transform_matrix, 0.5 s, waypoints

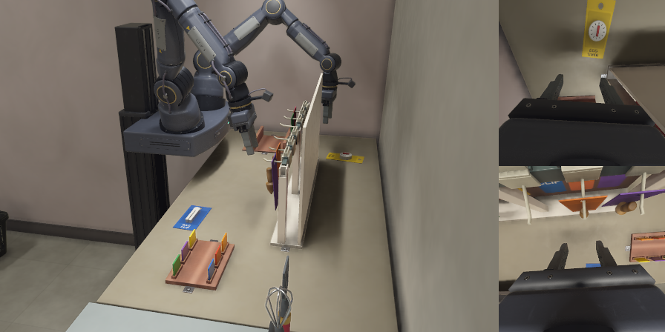R 366 -370 222, 25 0 -97, 1 -100 0, 54. L 561 195 152, 1 -2 -100, -12 -99 2, 70. Base. Camera 631 -1623 717, -20 90 -40, 98 21 0
right matrix: 0.967 0.010 0.254 0.366 0.010 -1.000 0.000 -0.370 0.254 0.002 -0.967 0.222; gripper: 0.054
left matrix: 0.992 -0.124 0.011 0.561 -0.124 -0.992 -0.019 0.195 0.013 0.017 -1.000 0.152; gripper: 0.070
base: 0.000 0.000 0.000

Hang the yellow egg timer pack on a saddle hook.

right matrix: 0.967 0.010 0.254 0.366 0.010 -1.000 0.001 -0.370 0.254 0.002 -0.967 0.222
left matrix: 0.991 -0.136 -0.002 0.648 -0.136 -0.991 -0.001 0.147 -0.002 0.002 -1.000 0.071
